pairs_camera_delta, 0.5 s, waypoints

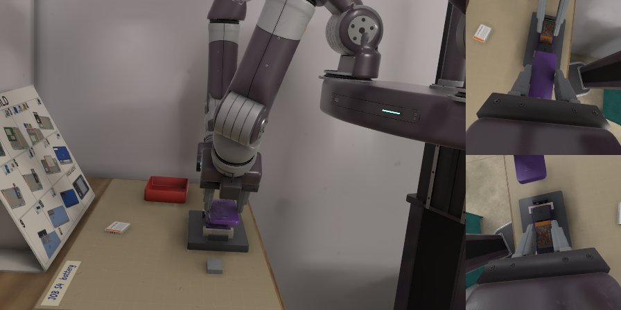R -31 95 1034, -2 91 -42, -99 -6 -8, 33. L -15 83 894, -12 61 79, 99 8 9, 47. Base. Camera 391, 8 -97 -21

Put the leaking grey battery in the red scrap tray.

R: position x=-40 y=-34 z=+65 rotation rx=-1.4 ry=+14.7 rz=+3.1 grip=-8 | L: position x=+1 y=+0 z=+0 rotation rx=+0.0 ry=+0.7 rz=-0.2 grip=-10 | base forward=+0 left=+0 turn_left=+0.0
